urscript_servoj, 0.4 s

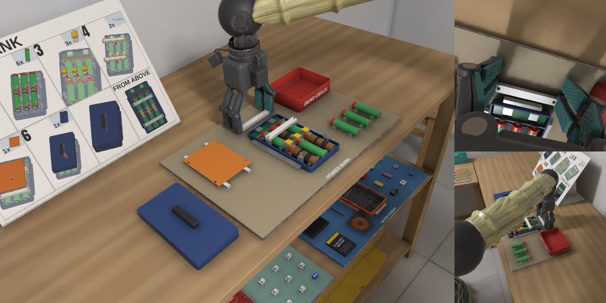R joints 108 -1 70 69 -66 -79 45, 799 239 25, 0 -1 -100, 34 -94 1, 86. Torso joints 439. Camera 103 533 556, 73 -24 -64, -39 -92 -9
servoj([1.8846, -0.0232, 1.2287, 1.2071, -1.1496, -1.3792, 0.7829])
rq_move(59)
set_torso([0.439])

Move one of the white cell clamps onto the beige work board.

servoj([1.8806, -0.0238, 1.2237, 1.2079, -1.1508, -1.3728, 0.7830])
rq_move(31)
